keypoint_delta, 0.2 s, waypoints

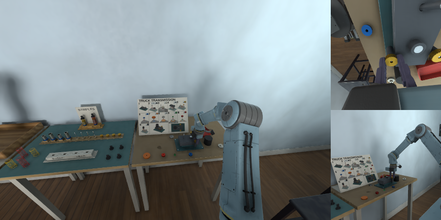R 219 611 602, 0 100 0, -21 0 98, 23. Camera 1489, 0 51 86, 100 0 0

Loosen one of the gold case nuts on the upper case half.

R505499503504500526496500474
